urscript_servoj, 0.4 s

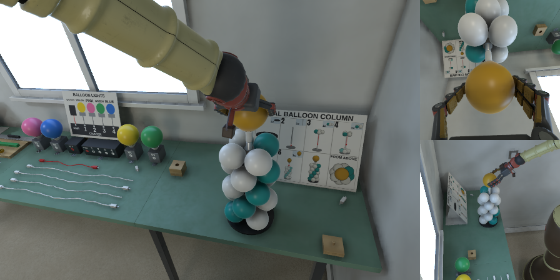R joints 9 6 15 111 -101 -22 82, 701 2 459, 70 26 -67, -34 94 1, 108. Torso joints 338. Camera 192 -329 822, 57 56 -60, 63 -77 -10
servoj([0.1501, 0.1009, 0.2537, 1.9335, -1.7600, -0.3804, 1.4316])
rq_move(47)
set_torso([0.338])

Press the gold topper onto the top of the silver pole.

servoj([0.1498, 0.1026, 0.2728, 1.9268, -1.7238, -0.3779, 1.3941])
rq_move(62)
